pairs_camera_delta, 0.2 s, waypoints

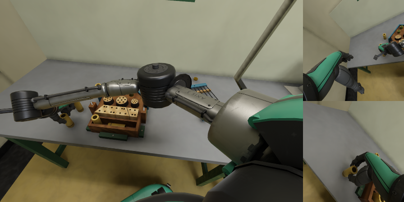R -364 71 509, -7 67 74, -24 -73 64, 23, tips 15 29 124, 23 67 125, 7 66 125, -10 43 56, -22 41 51. L -469 -7 126, -4 67 74, 31 71 -63, 96, tips 15 12 123, 21 -106 124, 4 -106 125, -13 -107 122, -28 -104 102. Base. Head -28 43. Camera 505, 4 -67 -74

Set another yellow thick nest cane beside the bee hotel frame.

R: position x=+0 y=+0 z=+0 rotation rx=+0.0 ry=+0.0 rz=+0.1 grip=-15 thumb thumb_x=+1 thumb_y=+8 thumb_z=-2 index index_x=-1 index_y=-6 index_z=-1 middle middle_x=+0 middle_y=-5 middle_z=-2 ring ring_x=+0 ring_y=+0 ring_z=+0 little little_x=+1 little_y=-1 little_z=+1 | L: position x=+0 y=+0 z=+0 | base forward=+0 left=+0 turn_left=+0.0 | head pan=+0.4 tilt=-0.3
